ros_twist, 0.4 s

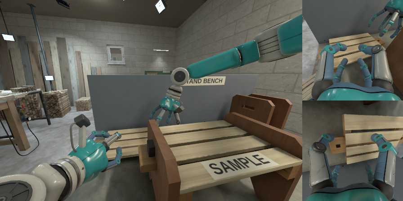R 455 -332 108, 14 26 -95, 92 33 22, 110, tips 0 -62 123, 61 0 124, 0 61 124, -60 0 123. L 436 -109 122, 66 -70 -27, -35 -60 72, 41, tips 0 28 123, 27 0 123, 0 -27 123, -27 0 123. Base. Head -35 15. Camera 153 -54 327, 79 -56 -26, -58 -81 0

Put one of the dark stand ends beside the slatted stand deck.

right_twist: {linear: {x: -0.097, y: -0.203, z: 0.072}, angular: {x: -0.21, y: -0.10, z: -0.02}}
right_gripper: {position: 0.085}
right_thumb: {thumb_x: 0.000, thumb_y: 0.020, thumb_z: -0.001}
right_index: {index_x: -0.041, index_y: 0.000, index_z: 0.000}
right_middle: {middle_x: 0.000, middle_y: -0.041, middle_z: 0.000}
right_ring: {ring_x: 0.042, ring_y: 0.000, ring_z: -0.001}
left_twist: {linear: {x: -0.048, y: 0.000, z: -0.125}, angular: {x: 0.06, y: -0.09, z: 0.04}}
left_gripper: {position: 0.041}
left_thumb: {thumb_x: 0.000, thumb_y: 0.000, thumb_z: 0.000}
left_index: {index_x: 0.000, index_y: 0.000, index_z: 0.000}
left_middle: {middle_x: 0.000, middle_y: 0.000, middle_z: 0.000}
left_ring: {ring_x: 0.000, ring_y: 0.000, ring_z: 0.000}
cmd_vel: {linear: {x: 0.000, y: 0.000}, angular: {z: 0.000}}
head: {pan: 0.00, tilt: 0.00}
